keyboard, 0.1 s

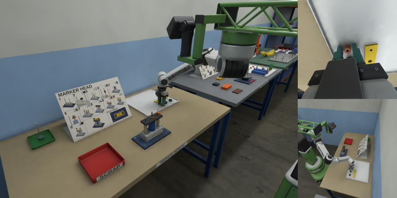R 101 665 1228, 0 100 0, -68 0 73, 32. Base. Camera 1484, 0 45 89, 100 0 0

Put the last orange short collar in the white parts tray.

> r11 s2
